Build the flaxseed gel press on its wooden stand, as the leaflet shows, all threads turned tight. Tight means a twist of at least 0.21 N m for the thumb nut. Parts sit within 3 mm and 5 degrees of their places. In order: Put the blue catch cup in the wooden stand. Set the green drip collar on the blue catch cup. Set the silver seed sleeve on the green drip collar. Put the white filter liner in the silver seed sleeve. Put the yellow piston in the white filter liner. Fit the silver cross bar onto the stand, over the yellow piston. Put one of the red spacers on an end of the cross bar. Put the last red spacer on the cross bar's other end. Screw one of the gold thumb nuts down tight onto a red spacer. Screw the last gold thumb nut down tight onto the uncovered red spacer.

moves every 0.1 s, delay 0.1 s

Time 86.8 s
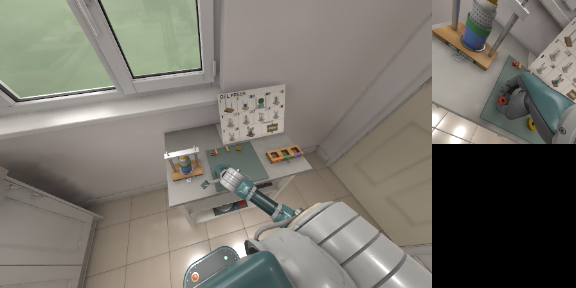C551 R503677337500600500475500597012t516533624i523558625m506561625r490540565l478539559e575627263 E474551

R499484499t500509498i499497499m500494498r500500497l501501497e504497505
R499479499t500509497i499495498m500493497r500500497
R500477499t500509497r500500497l501500498
R500482499t500510497r500500497l500500498
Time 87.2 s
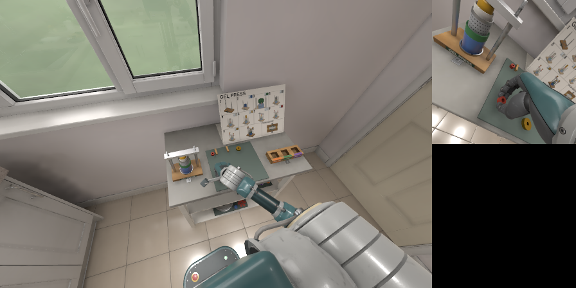C551 R503670337500600500475500597011t516533624i524558625m506561626r490540561l479540555e577626265 E474551

R499489499i499497499l500500498
R499495499r500501497l500500498
hold
Rl500501498
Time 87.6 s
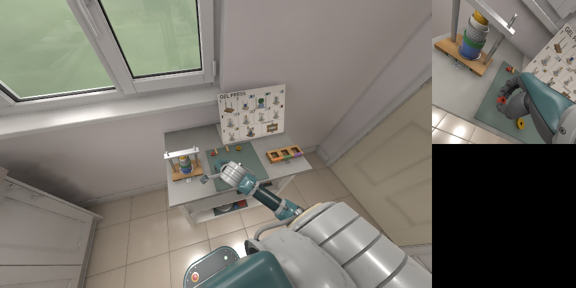C551 R503666337500600500475500597011t516533624i523558625m506561625r490541558l479540553e577625265 E474551

hold
R499498499r499501499
R494490502
R489480506
R483469510501500499500t499510497r500502499l500501500
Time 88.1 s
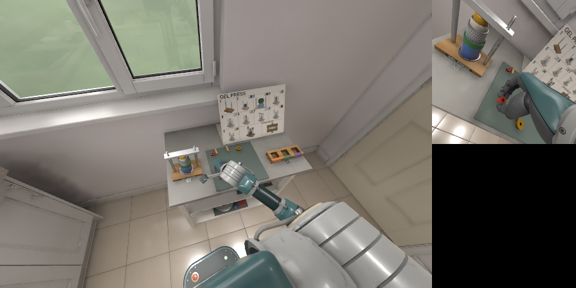C551 R501661339500600500475500597011t516533624i523558625m506561625r490542556l478541551e575626268 E474551

R479461512501500498500
R477457514
R477457514500500499500
R477456514501499498500
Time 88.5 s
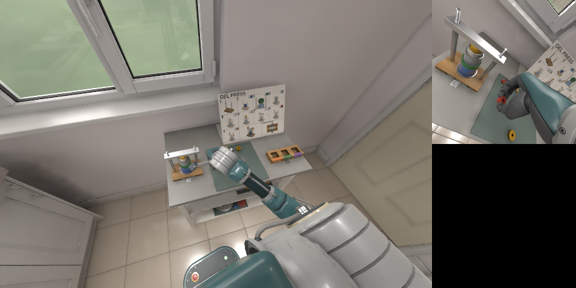C551 R493646344501600501475500597011t515533624i523558625m506561625r490543556l478542551e563628282 E474551

R476457514
R475461515501500498500m500492497
R474468515t500511497
R475479514501500499500
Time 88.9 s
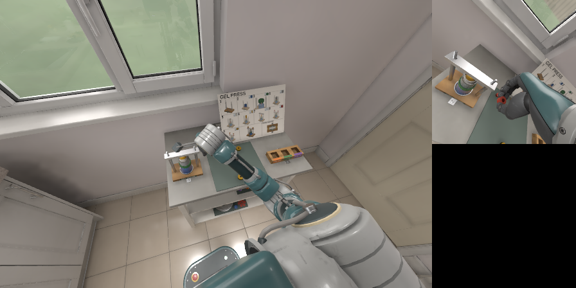C551 R483629351504600502475499597011t515533624i523558625m507561625r490543556l478542551e547625296 E474551

R478489513
R485497509m499492496
R491501504t500512496
R496501501m499491496
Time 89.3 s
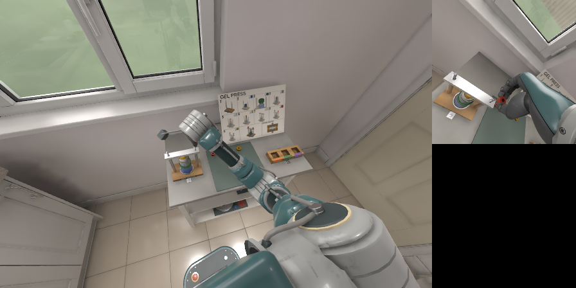C551 R475625356505600502475499597011t516533624i523558625m506561625r490543556l478542551e540623301 E474551

Ri500496499
hold
Rt500513496
hold
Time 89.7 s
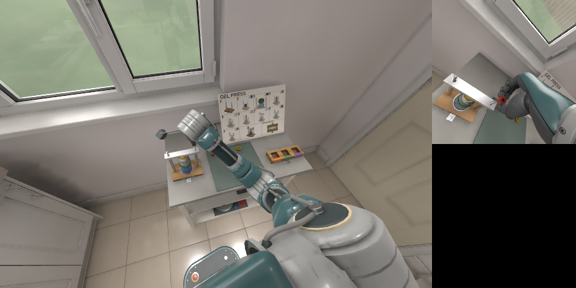C551 R474625357505600503475499597011t516534624i524558625m506561625r490543556l478542551e540623301 E474551

hold
R499507499
R498514499500500501500
R499513499
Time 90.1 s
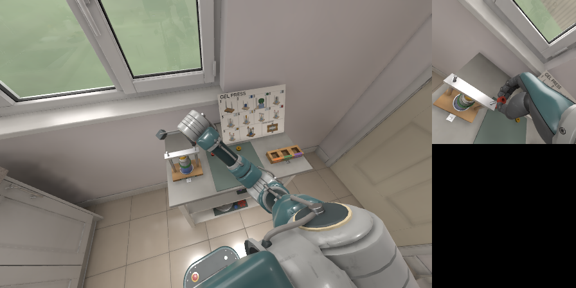C551 R474627357505600502475499597011t516534624i524558625m506561625r490543556l478542551e541624299 E474551

R499509499500500501500e505501498
R499509499
R500511499
R500512499
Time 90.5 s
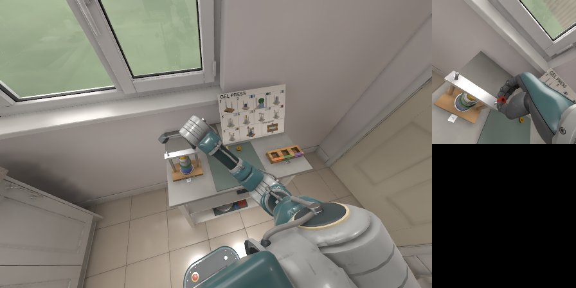C551 R474632357503600502474499597011t516534624i524558625m506561625r490543556l478542551e543624298 E474551

R500512499
R500510499
R500507498t500510497m500493497
Rt500503499i500499499m500498499
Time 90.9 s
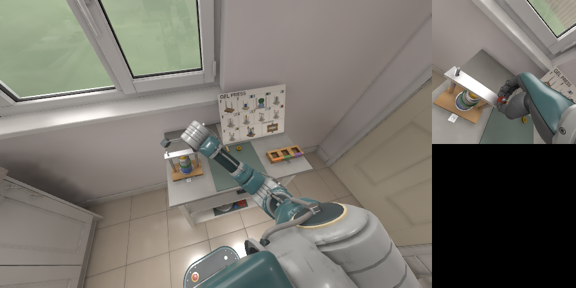C551 R474637357503600502474499597011t516534624i524558625m506561625r490543556l478542551e544625296 E474551

Rt500499500i500501500m500501500
Rt500499500i500502500m500501500
Rt500498500i500502500m500502500
R499500499t500498500i500503500m500502500
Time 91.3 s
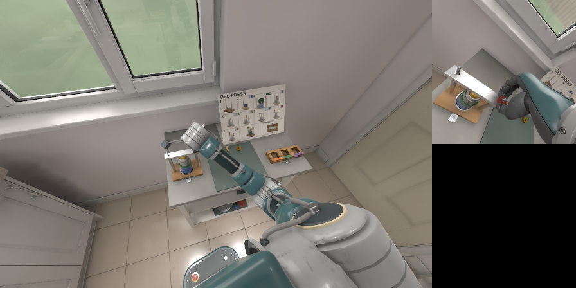C551 R474637357503600502474499597015t516532624i524560625m506563625r490543556l478542551e544626296 E474551

Rt500494500i500507500m500506500r500499501l500499501
Ri500507500m500505500r500500503l500500503
Rr500499504l500499504
Ri499503500r500496505l501497504
